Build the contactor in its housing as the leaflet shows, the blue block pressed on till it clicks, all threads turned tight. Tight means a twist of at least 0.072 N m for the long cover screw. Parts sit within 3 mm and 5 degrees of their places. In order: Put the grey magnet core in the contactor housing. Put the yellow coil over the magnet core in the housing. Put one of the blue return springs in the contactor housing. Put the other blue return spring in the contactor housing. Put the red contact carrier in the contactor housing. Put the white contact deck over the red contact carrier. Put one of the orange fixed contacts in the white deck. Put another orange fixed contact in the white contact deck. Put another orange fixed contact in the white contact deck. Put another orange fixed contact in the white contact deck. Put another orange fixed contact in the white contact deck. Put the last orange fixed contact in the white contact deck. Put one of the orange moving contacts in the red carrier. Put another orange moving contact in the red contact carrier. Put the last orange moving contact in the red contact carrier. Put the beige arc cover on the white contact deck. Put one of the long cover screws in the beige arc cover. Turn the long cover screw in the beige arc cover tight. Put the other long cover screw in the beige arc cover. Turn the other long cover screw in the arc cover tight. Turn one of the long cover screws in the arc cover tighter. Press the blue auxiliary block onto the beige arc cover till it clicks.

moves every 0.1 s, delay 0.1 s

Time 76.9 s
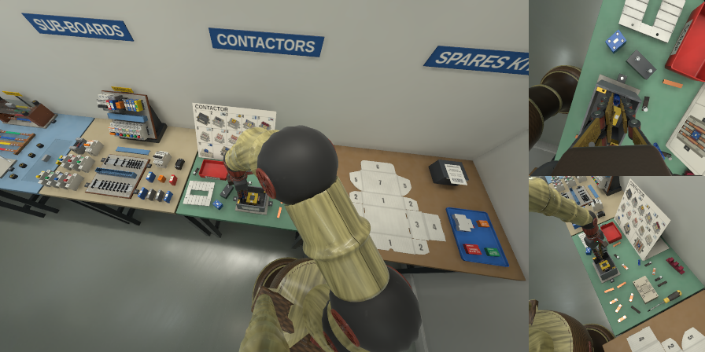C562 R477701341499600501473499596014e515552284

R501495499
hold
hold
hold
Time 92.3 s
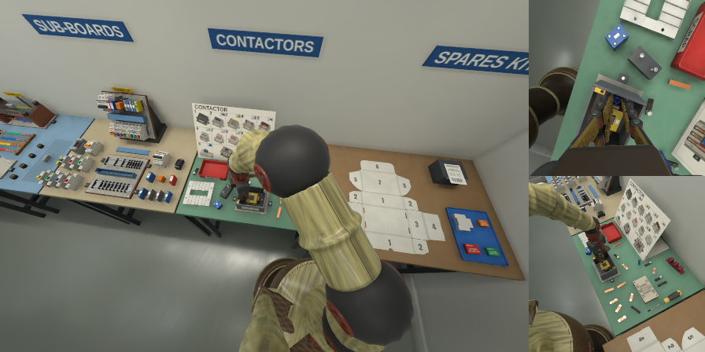C562 R477709341496600500473499596017e514556288

hold
hold
R499496498
R499493498
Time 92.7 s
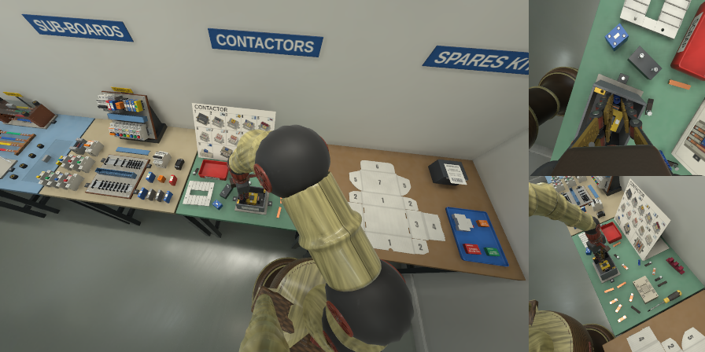C562 R477709341496600500473499596017e514556288

R499486498
R500479499500501501511
R506476507
R513478516500502500500
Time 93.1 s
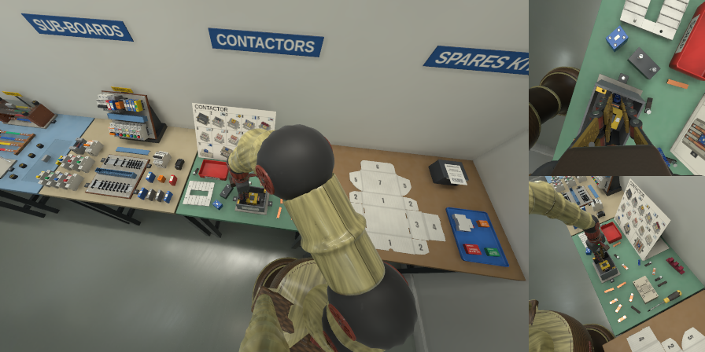C562 R478705341496600500473499596018e515554285

R524487528500504499500
R531495538500506499500
R535500542500506499500
R534500543501506499500
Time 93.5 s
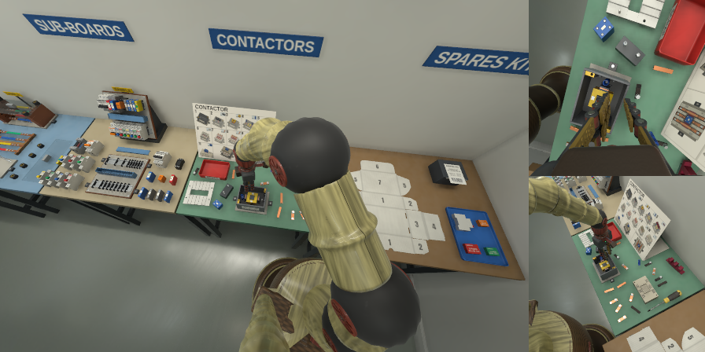C562 R486700352497600500478500598029e520553289

R534499540501506498500
R534499540501506498500
R534499540501505498500
R533500539501505499500
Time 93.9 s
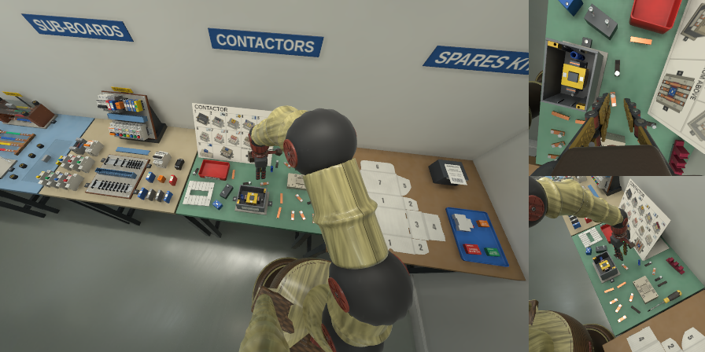C562 R498701366498600500485500599029e526557298

R527503532501505499500
R521505524501504499500
R511508512
R504508504
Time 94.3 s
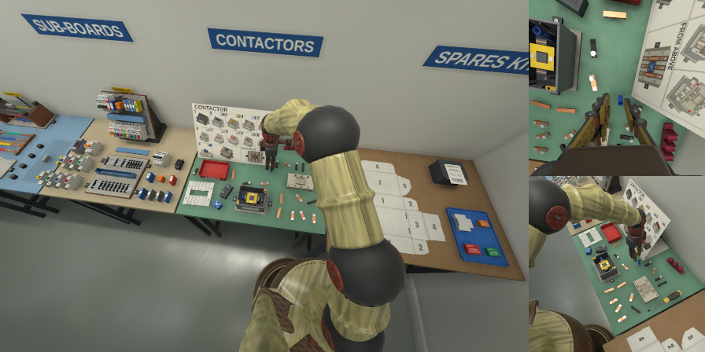C562 R510702382499600500493500600029e531563305

R500505499
hold
hold
R501498498
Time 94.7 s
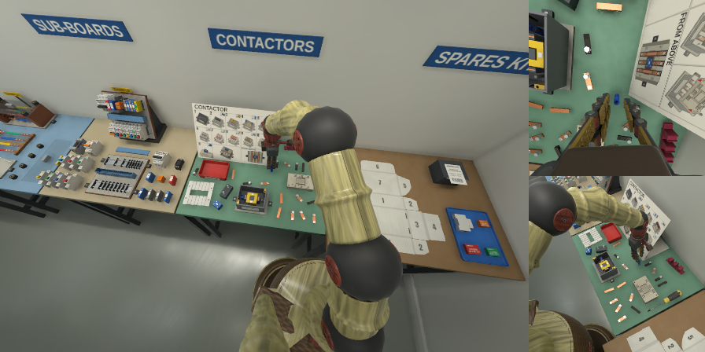C562 R511705383500600500493500600029e531565307

hold
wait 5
R501502499
R501507499
R500513499
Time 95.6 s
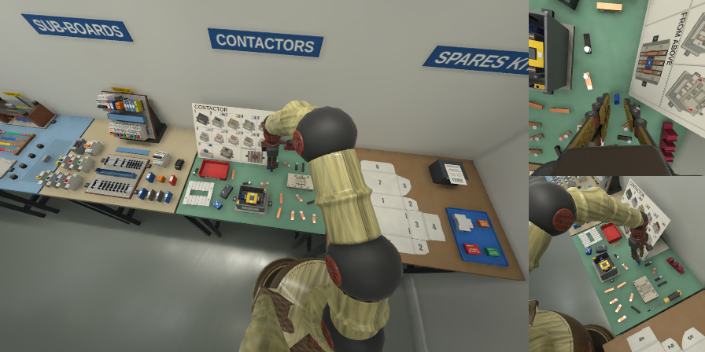C562 R511705383500600501493499600029e531565307

R500514499
R500511499
R501507498
hold
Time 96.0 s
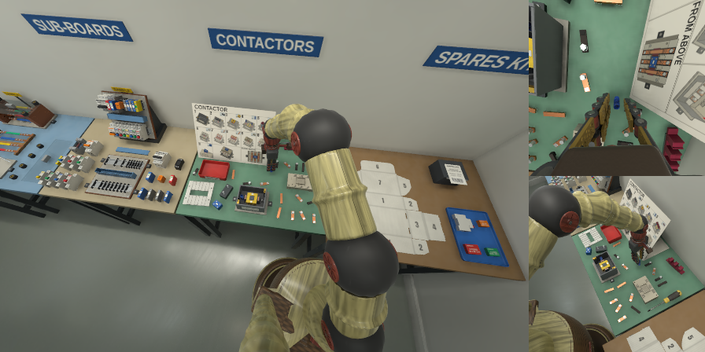C562 R511711383500600500493500600029e531569309

hold
hold
R500498499500500500481
hold
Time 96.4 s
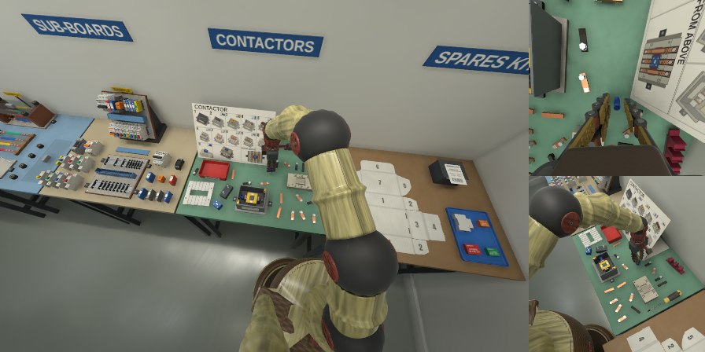C562 R512712383500600501493499600029e531569309

hold
hold
hold
hold
